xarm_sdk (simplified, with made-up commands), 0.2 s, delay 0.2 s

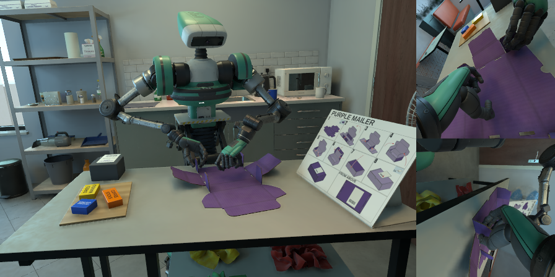R 306 -112 34, 76 -1 -65, -9 99 -12, 21, tips 15 30 123, 21 65 125, 4 69 124, -12 69 122, -28 72 109. L 424 4 32, 0 0 -100, -16 99 0, 29, tips 16 -16 107, 16 -78 107, 7 -43 74, -10 -40 66, -21 -39 60. Base. Camera 1439 -339 456, -94 24 -25, 26 97 -5
right.set_servo_cartesian([306.3, -111.6, 33.8, -169.7, 48.5, -167.1])
right.set_gripper_position(190)
right.move_thumb(15.5, 30.4, 123.1)
right.move_index(20.9, 64.7, 124.6)
right.move_middle(4.1, 68.9, 124.5)
right.move_ring(-12.2, 69.0, 121.5)
right.move_little(-27.9, 71.6, 109.1)
left.set_servo_cartesian([423.6, 3.9, 31.9, -179.9, -0.1, -170.8])
left.set_gripper_position(261)
left.move_thumb(15.8, -16.2, 106.8)
left.move_index(15.9, -78.0, 107.3)
left.move_middle(6.5, -43.5, 74.4)
left.move_ring(-9.7, -40.2, 66.2)
left.move_little(-21.2, -39.2, 59.6)
base.move(0.0, 0.0, 0.0)

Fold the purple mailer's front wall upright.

right.set_servo_cartesian([306.4, -111.5, 34.0, -169.7, 48.5, -167.1])
right.set_gripper_position(122)
right.move_thumb(15.9, 37.7, 121.5)
right.move_index(20.9, 60.3, 123.6)
right.move_middle(4.1, 66.5, 125.1)
right.move_ring(-12.2, 66.0, 121.5)
right.move_little(-28.0, 68.1, 109.1)
left.set_gripper_position(259)
left.move_thumb(15.8, -16.5, 106.0)
left.move_index(15.8, -78.0, 107.2)
left.move_middle(6.5, -43.5, 74.5)
left.move_ring(-9.7, -40.2, 65.6)
left.move_little(-21.2, -39.5, 59.0)
base.move(-0.1, 0.1, 0.0)
